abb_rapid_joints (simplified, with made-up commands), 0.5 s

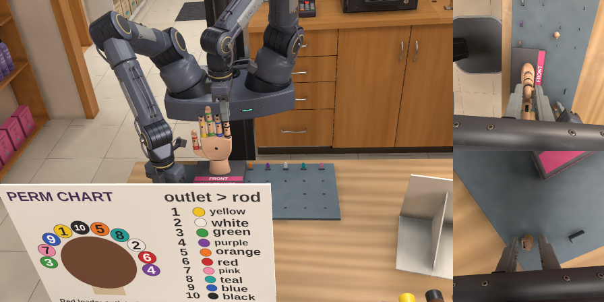R joints 7 55 8 91 -42 42 61, 516 -188 828, 0 1 -100, 49 87 1, 29. L joints -36 35 -2 96 -18 61 -51, 415 -3 1037, 0 1 -100, 99 -11 0, 16. Torso joints 562. Camera 1580 64 1737, -81 -5 -58, 0 100 -9
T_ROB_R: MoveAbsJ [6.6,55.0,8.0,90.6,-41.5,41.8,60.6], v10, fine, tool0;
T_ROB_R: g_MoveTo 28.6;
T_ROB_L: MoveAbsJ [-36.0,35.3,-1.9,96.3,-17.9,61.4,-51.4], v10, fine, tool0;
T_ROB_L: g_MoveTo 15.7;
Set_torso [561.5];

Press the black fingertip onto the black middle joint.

T_ROB_R: MoveAbsJ [6.6,55.1,8.0,90.5,-41.5,41.8,60.6], v10, fine, tool0;
T_ROB_L: MoveAbsJ [-35.4,36.9,-2.1,97.5,-18.4,58.6,-51.2], v30, fine, tool0;
T_ROB_L: g_MoveTo 0.0;
